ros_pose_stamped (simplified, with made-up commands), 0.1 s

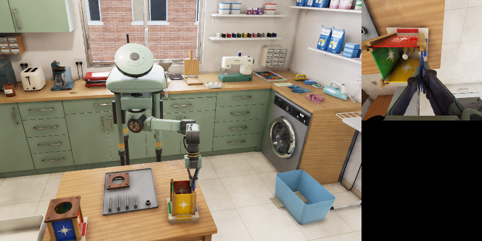R 779 306 936, 25 1 -97, -1 100 1, 2. Base. Camera 1821 122 1803, -90 10 -43, 10 99 2
pose: {position: {x: 0.7786, y: 0.3058, z: 0.9361}, orientation: {x: -0.004, y: 0.992, z: 0.004, w: 0.124}}
gripper: {position: 0.0020}
base: {forward: 0.0000, left: 0.0000, turn_left: 0.000}

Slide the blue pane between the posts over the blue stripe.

pose: {position: {x: 0.7786, y: 0.3058, z: 0.9131}, orientation: {x: -0.004, y: 0.992, z: 0.003, w: 0.125}}
gripper: {position: 0.0000}
base: {forward: -0.0001, left: 0.0002, turn_left: 0.000}
